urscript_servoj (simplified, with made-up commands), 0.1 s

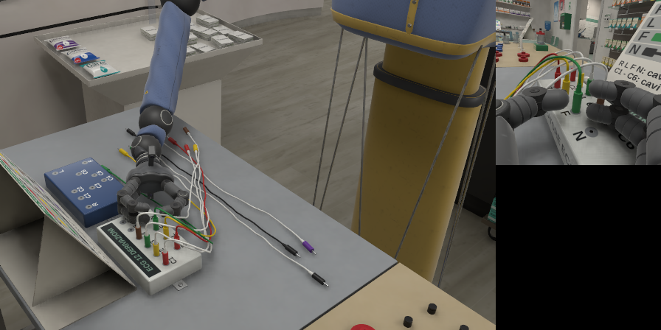R joints 25 51 -66 89 12 28 136, 768 -177 72, 58 81 -3, 81 -58 5, 20, tips 0 -22 158, 15 21 160, -15 20 160. Torso joints 928. Base. Camera 1382 607 836, -64 -55 -54, -67 75 3
servoj([0.4342, 0.8869, -1.1581, 1.5598, 0.2040, 0.4804, 2.3657])
rq_move(221)
set_thumb([0.000, -0.022, 0.158])
set_index([0.015, 0.021, 0.160])
set_middle([-0.015, 0.020, 0.160])
set_torso([0.928])
set_base([0.000, 0.000, 0.0000])

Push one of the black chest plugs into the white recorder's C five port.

servoj([0.4258, 0.9006, -1.1529, 1.5690, 0.2069, 0.4867, 2.3678])
rq_move(222)
set_index([0.015, 0.020, 0.160])
set_base([0.000, 0.000, 0.0002])
